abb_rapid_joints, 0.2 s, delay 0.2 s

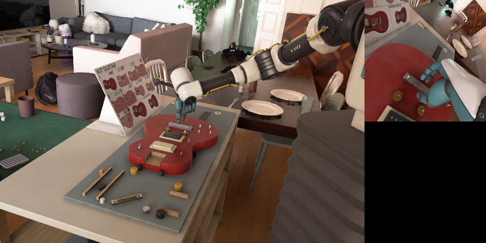R joints -16 59 81 28 -87 123, 223 -685 98, 1 0 -100, -56 -83 0, 29, tips 15 25 124, 24 69 125, 7 70 126, -10 41 63, -21 39 57. Torso joints 444. Base. Camera 655 433 604, -34 -85 -40, -94 33 9
MoveAbsJ [-16.0,58.9,80.7,28.2,-87.4,122.6], vmax, fine, tool0;
g_MoveTo 29.3;
Set_thumb [15.0,24.8,124.2];
Set_index [23.7,68.6,125.0];
Set_middle [6.6,69.5,125.6];
Set_ring [-9.9,40.9,62.6];
Set_little [-21.1,39.0,56.7];
Set_torso [444.2];
Set_base [0.0,0.0,0.0];

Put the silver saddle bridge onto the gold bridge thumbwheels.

MoveAbsJ [-8.7,49.4,90.6,15.8,-98.1,116.2], vmax, fine, tool0;
g_MoveTo 29.7;
Set_thumb [15.1,24.8,124.3];
Set_index [23.7,68.4,124.9];
Set_middle [6.5,70.1,125.8];
Set_ring [-9.9,40.9,64.6];
Set_little [-21.1,39.0,58.7];
Set_base [0.1,0.1,0.0];
